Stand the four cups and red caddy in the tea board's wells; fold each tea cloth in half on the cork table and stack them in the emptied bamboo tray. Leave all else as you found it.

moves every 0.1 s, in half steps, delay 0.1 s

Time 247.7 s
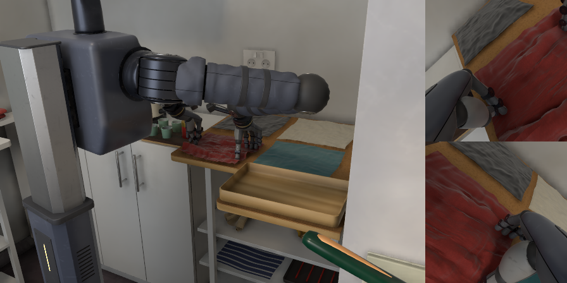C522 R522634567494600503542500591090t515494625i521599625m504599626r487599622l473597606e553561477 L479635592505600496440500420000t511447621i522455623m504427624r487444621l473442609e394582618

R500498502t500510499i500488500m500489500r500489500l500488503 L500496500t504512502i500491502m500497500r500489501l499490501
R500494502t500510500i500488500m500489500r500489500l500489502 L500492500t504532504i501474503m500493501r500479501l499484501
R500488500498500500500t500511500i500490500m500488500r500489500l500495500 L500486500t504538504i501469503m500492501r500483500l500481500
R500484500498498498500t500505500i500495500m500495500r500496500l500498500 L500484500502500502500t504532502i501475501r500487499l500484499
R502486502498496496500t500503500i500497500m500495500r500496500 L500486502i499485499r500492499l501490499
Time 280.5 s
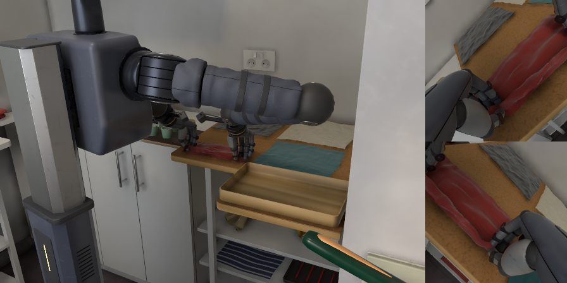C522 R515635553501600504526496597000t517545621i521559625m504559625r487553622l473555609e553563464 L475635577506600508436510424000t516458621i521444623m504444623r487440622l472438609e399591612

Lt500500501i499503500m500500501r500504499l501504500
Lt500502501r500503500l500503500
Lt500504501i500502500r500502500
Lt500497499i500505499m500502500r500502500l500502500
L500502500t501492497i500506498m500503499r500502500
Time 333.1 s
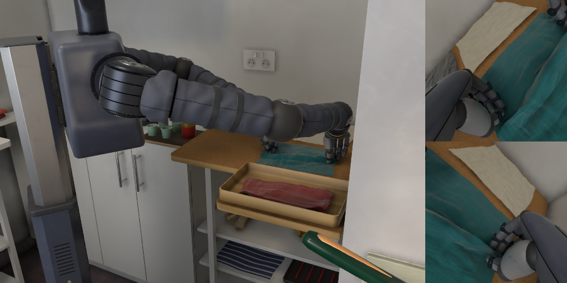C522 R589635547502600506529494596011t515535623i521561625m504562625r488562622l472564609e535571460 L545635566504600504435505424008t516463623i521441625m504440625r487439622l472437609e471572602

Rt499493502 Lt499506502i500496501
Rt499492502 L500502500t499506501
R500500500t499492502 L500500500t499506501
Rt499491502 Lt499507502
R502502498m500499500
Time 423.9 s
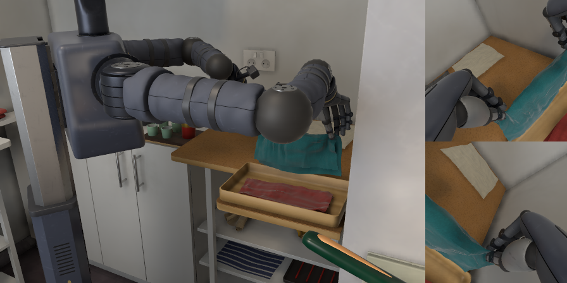C522 R577596504525597500542490590000t516539626i521552626m504551626r487547622l473549609e527550407 L535596526522597490426510433000t515459626i522449626m503449627r488453622l472451609e482553591

hold
R498504498 L498504498502500498500
R496510496 L496510496
R494518494502500500500 L494516494502500498500
R492522492504500498500 L492522492502500496500
R489526485504500498500 L491526486
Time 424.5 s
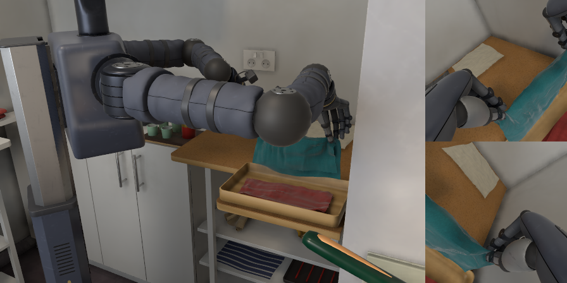C522 R576599503525597501542488590000t516539626i521552626m504551626r487547622l473549609e526551406 L534599525524597492427513433000t515459626i522449626m503449627r488453622l472451609e483555590

R487526479 L487524479502500498500
R485520473502500500500 L485520473
R484516469 L484516469
R484514469 L484514469
R484514469 L484514469e509506474
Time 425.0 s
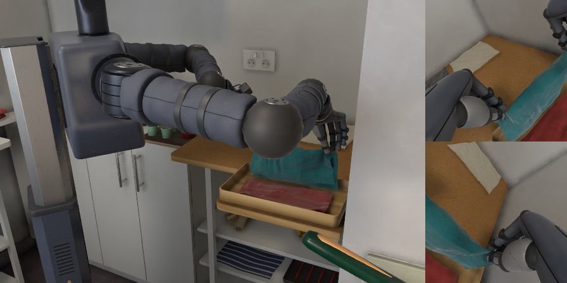C522 R572605496526597503542487590000t516539626i521552626m504551626r487547622l473549609e521553399 L530605518525597493427514433000t515459626i522449626m503449627r488453622l472451609e485559584

R483512471 L484514469
R484514469 L484514469
R484516469 L483516471
R483516471 L483516471
R483518471498500502500 L485518471
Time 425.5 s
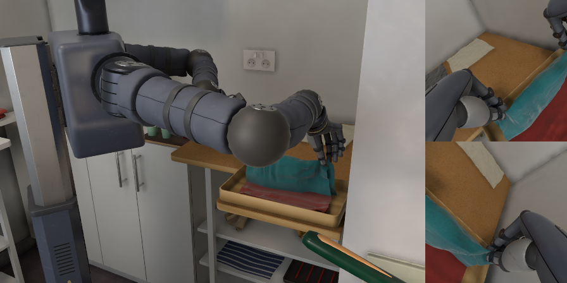C522 R568609487526597503542486590000t516539626i521552626m504551626r487547622l473549609e515553392 L526609510525597493427514433000t515459626i522449626m503449627r488453622l472451609e487562576

R485520471 L485518471498500502500
R487520475498500502500 L485522473e499530480
R487524477496500502500 L487526477498500502500e495540482
R487528479496500502500 L489528479496500504500e493540484
R489530479496500502500 L489528481496500504500e491542488
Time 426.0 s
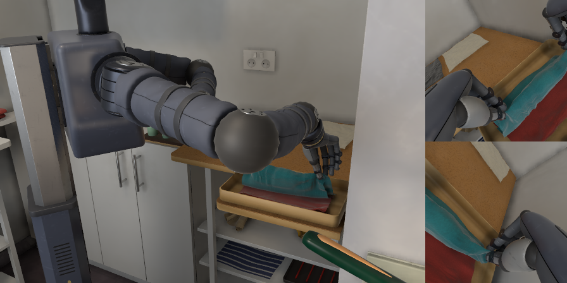C522 R564615480524597500542490590000t516539626i521552626m504551626r487547622l473549609e510553388 L522615503523597491427511433000t515459626i522449626m503449627r488453622l472451609e487571570

R491530482494500502500 L491530482496502504500e487548487
R491532484494500502500 L491530482496500504500e489540489
R493532486494500504500 L493532486496500506500e486538491
R495532488494500504500 L495534488494500506500e482544493
R494530492492500504500 L494530492494500506500e484536497
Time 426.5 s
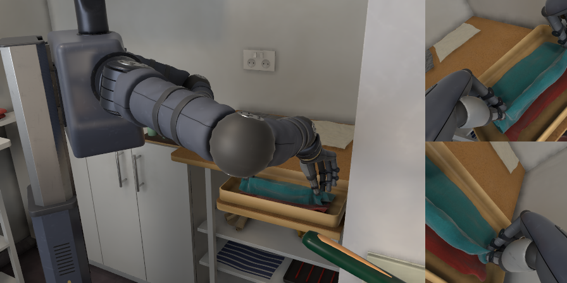C522 R562624476522597495542496591000t516539626i521552626m504551626r487547622l473549609e509554387 L520624498518597486426504433000t515459626i522449626m503449627r488453622l472451609e483582567

R494526494492500504500 L494526494496500506500
R496518496 L498520496496500504500
R498512498498500502500 L498514498
R500506498
R500502500
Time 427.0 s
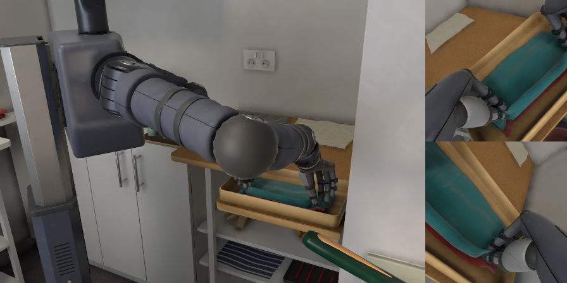C522 R561629474520598491542500591000t516539626i521552626m504551626r487547622l473549609e511555388 L519629497515597483426500433000t515459626i522448626m503449627r488453622l472451609e481586567

L500500500
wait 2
R498498498498500500500 L498498498498500502500
R496498494496500502500 L496498494498500504500
R493496490494500502500 L493496490496500506500
R491496486492500504500 L491494488494500506500
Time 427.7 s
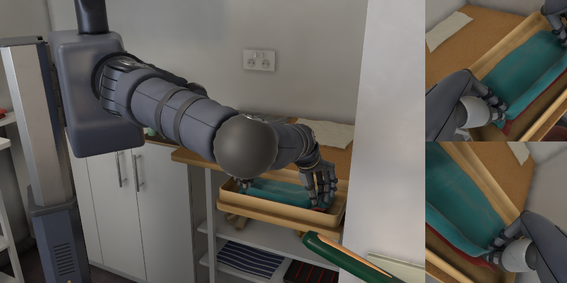C522 R561629473519598489542502591000t516539626i521552626m504551626r487547622l473549609e510555388 L519629496513597482426498433000t515459626i522448626m503449627r488453622l472451609e481586566

R493494488494500504500 L493496488496500506500
R496496492496500502500 L494498492496500504500
L496498496498500502500
R500500500498500500500
L500500500
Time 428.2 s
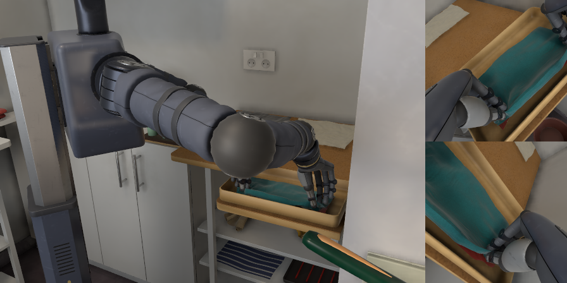C522 R559628471517597484542507591000t516539626i521552626m504551626r487547622l473549609e510555387 L517628493510597479426493433000t515459626i522448626m503449627r488453622l472451609e481587566

hold
Rt501519493 Lr500499500
Rt500513495i499494497m500500498r500504500l499504500 Lt501487495i498507497m501503497r499496500l499496500
R498500500498500502500t500501498i500505500m500507500r500512501l499509501 L498500500498500502500t501500498i499495500m501495498r499489500l499492500
R498500498t500493499i500512501m500511500r499517501l499516501 Lt501509499i499489500m501489499r500483501l500486500
R500500498496500502500t500492499i500512499m500511501r500512500l500512500 L498500498498500502500t502510498i499485500m500489499r500488500
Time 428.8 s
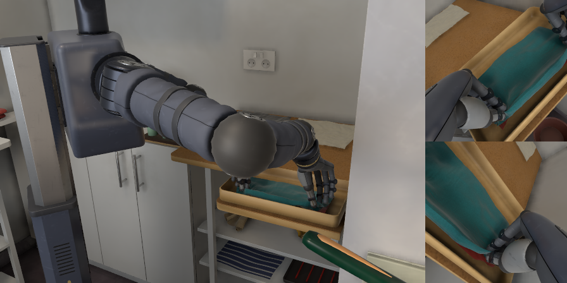C522 R559628471517597483542508590000t515539625i521553626m504555625r487554622l472555610e510555388 L517628493509597478426492433000t514461625i521448626m504446625r487446622l472445609e481587566

R500500496496500502500t500492499i500512498m500506500l501506499 L496500498496500504500i500488499m500493500l500492500
R500498496496500502500t500496500i500504498l501502499 L496500498496500506500t500504500i500496499m500498500r500499499l501496500
R500498494496500502500 L496498498
R500498496496500502500i500499500 L496498498498500502500i500502500
R500500496496500502500 L496498498498500502500
